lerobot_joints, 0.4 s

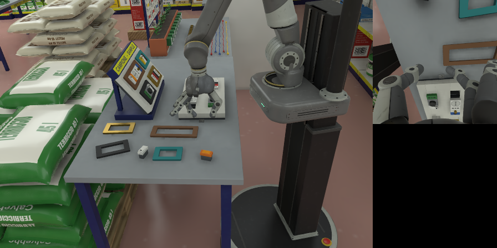R joints 8 9 -1 143 -9 36 6, 364 -49 98, -5 1 -100, 91 -41 -5, 54, tips 0 -39 175, 30 122 160, 0 38 178, -30 125 157. Torso joints 821. Base. Camera 567 1040 773, -10 -83 -55, -98 16 -7
{"j1.pos": 8.4, "j2.pos": 9.2, "j3.pos": -0.9, "j4.pos": 142.8, "j5.pos": -8.7, "j6.pos": 35.7, "j7.pos": 5.6, "grip.pos": 35, "thumb_x.pos": 0.0, "thumb_y.pos": -39.5, "thumb_z.pos": 175.4, "index_x.pos": 30.3, "index_y.pos": 121.8, "index_z.pos": 159.6, "middle_x.pos": 0.0, "middle_y.pos": 37.6, "middle_z.pos": 178.3, "ring_x.pos": -30.3, "ring_y.pos": 124.6, "ring_z.pos": 156.6, "t1.pos": 821.3, "forward.pos": 0.0, "left.pos": 0.0, "turn_left.pos": 0.0}

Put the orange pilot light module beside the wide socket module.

{"j1.pos": -5.7, "j2.pos": 11.1, "j3.pos": 4.6, "j4.pos": 140.3, "j5.pos": -8.8, "j6.pos": 35.4, "j7.pos": 29.2, "grip.pos": 36, "thumb_x.pos": 0.0, "thumb_y.pos": -39.6, "thumb_z.pos": 175.5, "index_x.pos": 30.3, "index_y.pos": 126.1, "index_z.pos": 155.3, "middle_x.pos": 0.0, "middle_y.pos": 38.1, "middle_z.pos": 178.4, "ring_x.pos": -30.3, "ring_y.pos": 124.3, "ring_z.pos": 156.7, "t1.pos": 821.3, "forward.pos": -0.1, "left.pos": 0.0, "turn_left.pos": 0.0}
